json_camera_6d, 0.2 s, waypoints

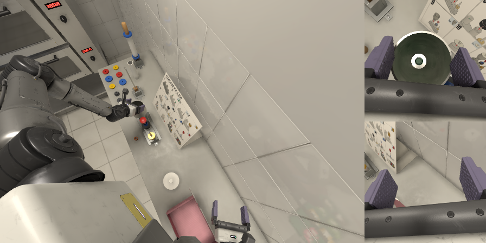R 174 318 538, 16 -73 66, 98 16 -6, 94. L -280 -101 885, 32 -36 88, 90 42 -15, 84. Base. Head 45 69. Camera 1010, 0 -36 -93
{"right": {"position": [0.174, 0.318, 0.538], "rotation": [0.061, -0.658, -0.750, 0.985, 0.163, -0.064], "gripper": 0.094}, "left": {"position": [-0.280, -0.101, 0.885], "rotation": [0.310, -0.835, -0.454, 0.896, 0.416, -0.153], "gripper": 0.084}, "base": [0.000, 0.000, 0.000], "head": [0.784, 1.200]}

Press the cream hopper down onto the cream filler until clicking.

{"right": {"position": [0.173, 0.319, 0.537], "rotation": [0.061, -0.659, -0.750, 0.984, 0.164, -0.063], "gripper": 0.094}, "left": {"position": [-0.272, -0.082, 0.857], "rotation": [0.337, -0.826, -0.452, 0.877, 0.450, -0.170], "gripper": 0.050}, "base": [0.000, 0.000, 0.000], "head": [0.782, 1.200]}
